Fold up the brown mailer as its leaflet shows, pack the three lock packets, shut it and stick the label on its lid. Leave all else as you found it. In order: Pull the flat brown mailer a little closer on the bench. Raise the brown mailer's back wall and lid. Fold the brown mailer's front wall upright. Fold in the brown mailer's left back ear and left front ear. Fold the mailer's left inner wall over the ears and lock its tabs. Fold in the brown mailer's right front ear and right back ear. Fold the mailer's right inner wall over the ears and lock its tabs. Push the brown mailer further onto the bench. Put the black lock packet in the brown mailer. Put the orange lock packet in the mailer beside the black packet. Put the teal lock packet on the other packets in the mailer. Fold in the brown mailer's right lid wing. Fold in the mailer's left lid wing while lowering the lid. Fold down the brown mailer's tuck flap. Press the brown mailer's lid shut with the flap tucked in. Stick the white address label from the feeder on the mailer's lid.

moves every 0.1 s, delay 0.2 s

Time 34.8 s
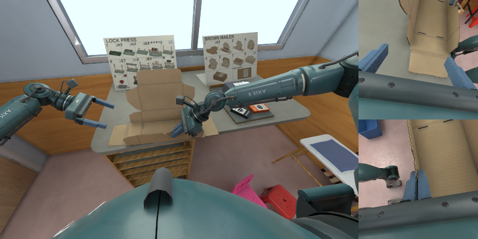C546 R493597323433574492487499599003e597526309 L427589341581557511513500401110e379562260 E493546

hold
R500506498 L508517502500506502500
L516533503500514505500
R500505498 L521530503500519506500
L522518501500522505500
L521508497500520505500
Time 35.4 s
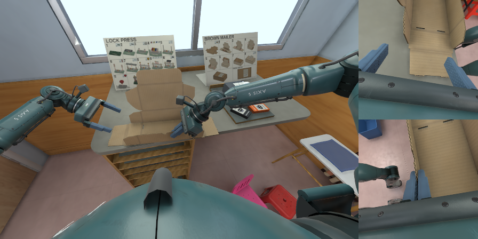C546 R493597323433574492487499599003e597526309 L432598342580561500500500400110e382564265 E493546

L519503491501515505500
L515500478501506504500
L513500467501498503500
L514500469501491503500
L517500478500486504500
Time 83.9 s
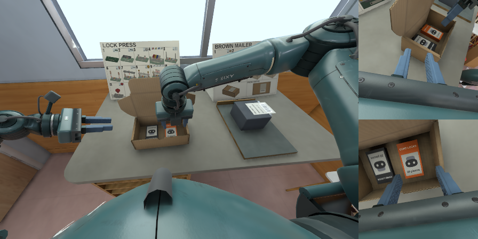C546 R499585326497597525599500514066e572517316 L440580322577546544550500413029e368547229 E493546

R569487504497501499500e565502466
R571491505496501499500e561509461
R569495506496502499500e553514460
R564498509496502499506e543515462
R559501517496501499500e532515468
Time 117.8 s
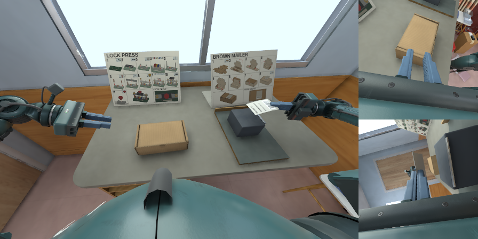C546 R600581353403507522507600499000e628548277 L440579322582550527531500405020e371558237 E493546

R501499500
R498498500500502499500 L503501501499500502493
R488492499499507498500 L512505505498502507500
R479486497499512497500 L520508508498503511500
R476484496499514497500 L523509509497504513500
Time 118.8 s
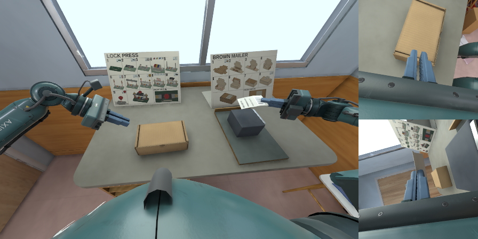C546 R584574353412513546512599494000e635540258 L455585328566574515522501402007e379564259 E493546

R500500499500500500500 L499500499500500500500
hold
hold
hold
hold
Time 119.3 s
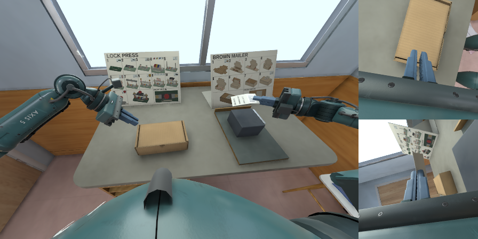C546 R578573354415515551512599493000e635539256 L459587330558581513520501402007e383564266 E493546

hold
R500500501
R496499502500501500500 L503501501500501502493
R476498510500506499500 L518507508497503511500
R454497519500511499500e497505512 L531511513496505519500
R444499520500515499500e496509517 L524508511497504515500
R443499515501517500500e494527515 L508503504e511498512
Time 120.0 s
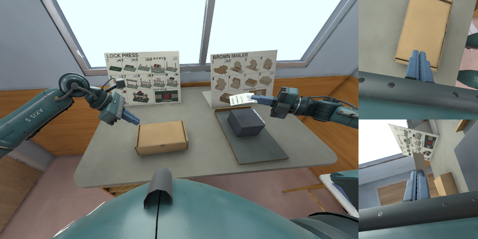C546 R574573356417515554513599492000e635539257 L462588332553584510518501402000e387564272 E493546

R443500509501518500500e490548515 Le501499501
R437503509501524501500e480575520
R432505509501530503500
R436502505502534504500
R445501496503532503500
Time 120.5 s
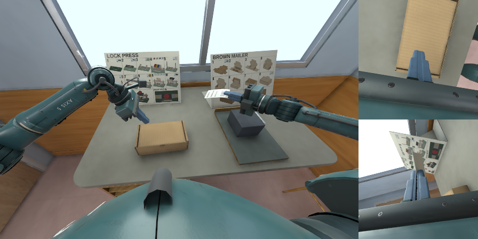C546 R547573362431516570513599490000e632550266 L468590334541591506515500401000e394562281 E493546

R449501487503527502500
R452505478503523501500
R455509469503522501500
R458510462503521501500e420540489
R460511459503520501500e427527484
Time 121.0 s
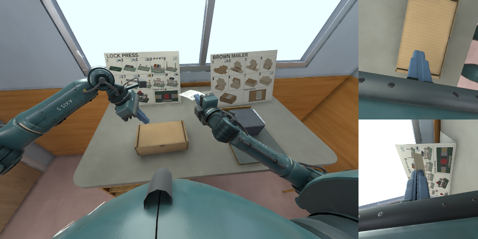C546 R517576358474511596503599489000e596597276 L468590334542591506515500401000e394562281 E493546

R462513459502518500500e434518481
R464514459502516500500
R466517458502514499500e452504486
R469518457502512499500e463497502
R481512471501507500500e478495509
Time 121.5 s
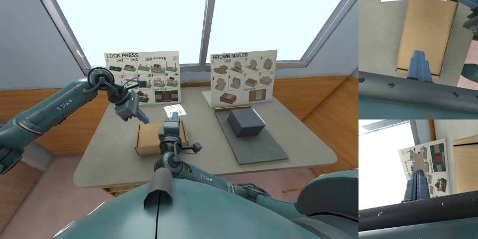C546 R496583336509508599499600492000e557612266 L468590334542591506515500401000e394562281 E493546

R493505490500503500500e492497505
hold
R501500501
L500500500
hold
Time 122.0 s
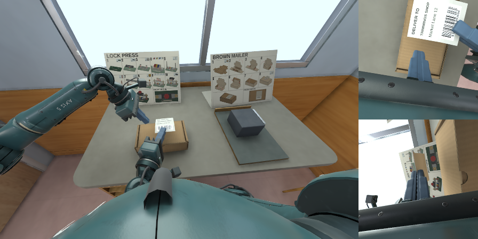C546 R487588324521506598499600494000e547610267 L468590334542591506515500401000e394562281 E493546

R500504502 L505501502
R500514504 L516504507
R500521505501500500500 L526507512
R500522503 L531510514
R500518500 L532514513
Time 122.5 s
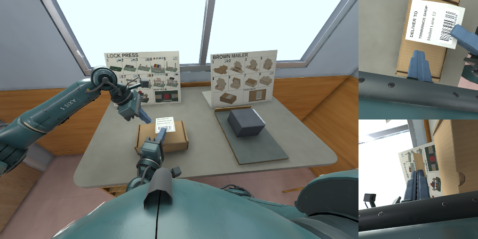C546 R487591324521506598500600494000e548611267 L471591335542591506515500401000e396562283 E493546

R500513499 L528518511
R500508498 L520520508
R500504499 L509521504
R500501500500500500510 L502518502
R500500500500500500507 L500511501
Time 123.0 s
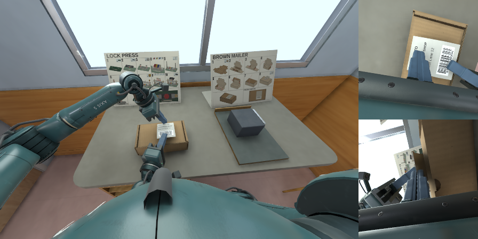C546 R487599325521505598499600495000e549611265 L486599342542591506515500401000e408566290 E493546

R500499500500500500511 L500505501
R500498500
R501497497500500500508e501499504
R502497489e503499504
R503497484e504501500
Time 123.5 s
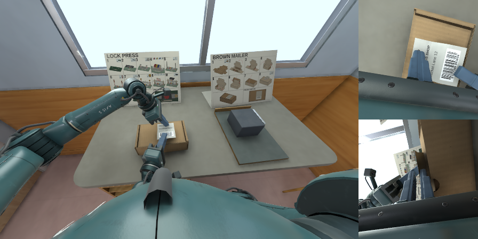C546 R487599325521505598499600495012e550611265 L487604342542591507514500401000e409568290 E493546

R506496486499499500500
R512493492499498500505e513503493
R524487500498496500500e526504491
R539481509497494501507e542502495
R553475516497492501500e559495503
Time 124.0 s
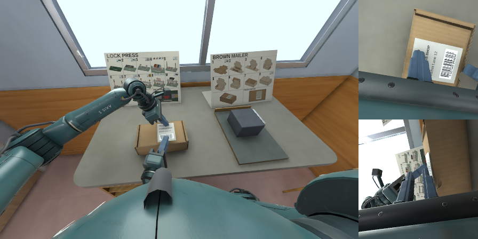C546 R491597319519506598500600494018e553612264 L487604342542591506514500401000e409568290 E493546

R551475516497492501500e559489507
R529485509
R508495503500499500500
hold
hold
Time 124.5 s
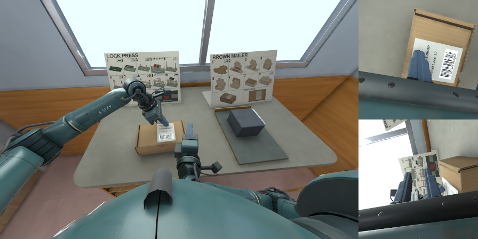C546 R512586324507511599499599489025e577610265 L487604342542591507515500401000e409568290 E493546

hold
hold
R499501501
hold
hold
L500494496
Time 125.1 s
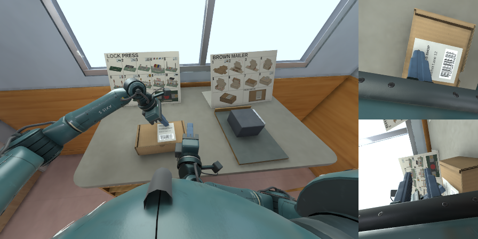C546 R512586324507510599499599490025e578610265 L487604342542591507515500401000e409568290 E493546

L500486491
L502489482
L503502476
L502513483
L501515494
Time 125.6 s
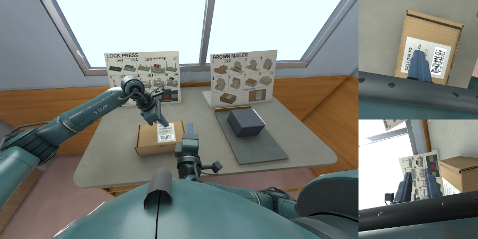C546 R512586324507510599499599490025e577610265 L487600337542591507515500401000e407567289 E493546

L501510499
L500504500
L500498500
L500492498
L502488489
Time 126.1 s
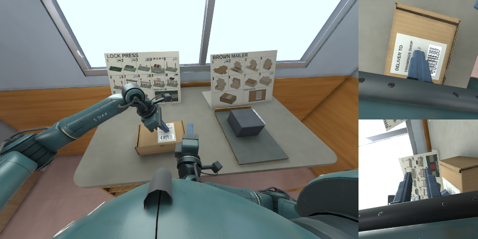C546 R512586324507510599499599490025e577610265 L488604334542591507515501401000e406569287 E493546

L502491480
L502503481
L502513486
L502514493
L500510498
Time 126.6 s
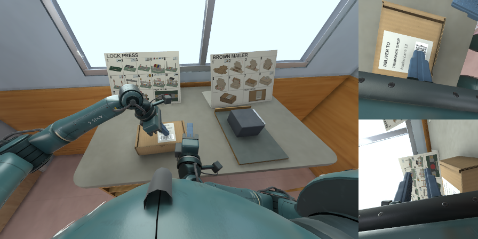C546 R512586324507511599499599490025e577610265 L489602327542591507515500401000e404569286 E493546

L500506500
hold
hold
L500488500
L498471500499500500510
L494464500500500499507
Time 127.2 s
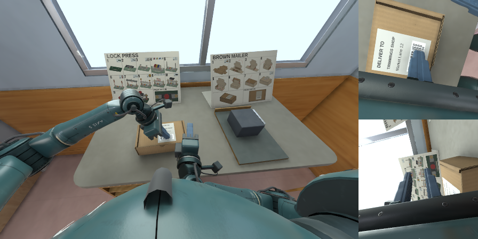C546 R512586324507510599499599490025e577610265 L489604326542590507515501401000e403571284 E493546

L488470498500500499508
L478476497500499497500
L468478496501498495519
L458482495501497494500
L451485494501496494519
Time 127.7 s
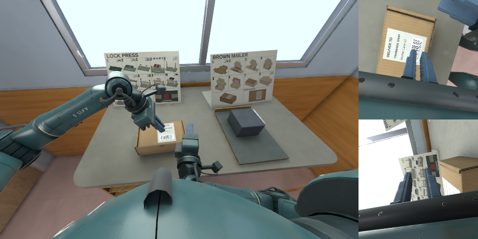C546 R512586324507511599499599489025e577610265 L484589325544590507515500401012e399564284 E493546

L442489493501496492500
L440493493501496492500
L462497495501498495500
L488499498
L500500501500500500500
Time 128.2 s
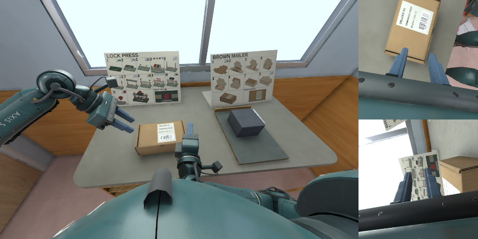C546 R512586324507510599499599490025e578610265 L456582321555583513522500403040e379560261 E493546

hold
R502500501500498500508
R513497510500489500500
R526493519500481500516
R532491522500477500500
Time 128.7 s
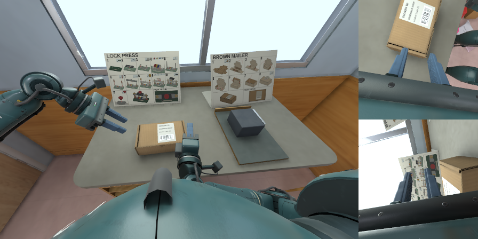C546 R512586325506510599500599490026e579609265 L453581321556582514523500403040e377560258 E493546

R531491521499476500509e582440493
R531491520499476500500e573433481
R529491518500476500500e560426480
R519494511500484500500
hold
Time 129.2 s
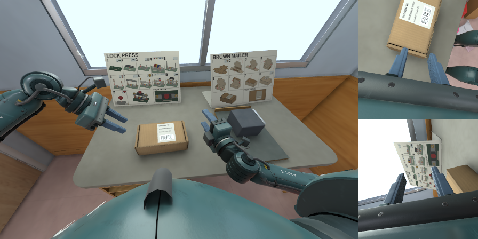C546 R528581336466511594503599490051e619582264 L453581321556582513523500403040e377559258 E493546

R500501500
R500501500500500499500
hold
hold
hold
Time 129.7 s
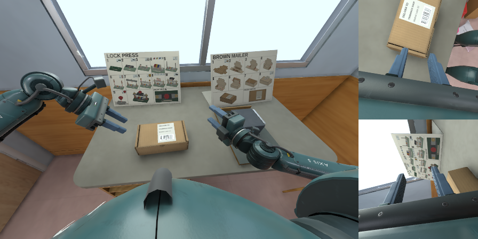C546 R533580339453511588505599490051e628569261 L453581321556582513523500403040e377560258 E493546

hold
hold
hold
hold
hold
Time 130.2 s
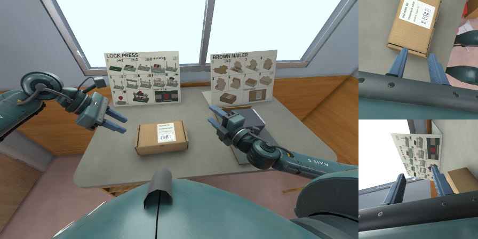C546 R533580339453511588505599491051e627569261 L453581321556582513523500403040e377560258 E493546

hold
hold
hold
hold
hold
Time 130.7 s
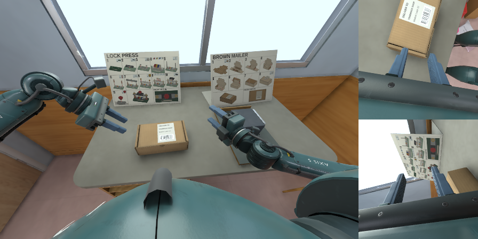C546 R533580339453511588505599491051e628569261 L453581321556582513523500403040e377560258 E493546

done
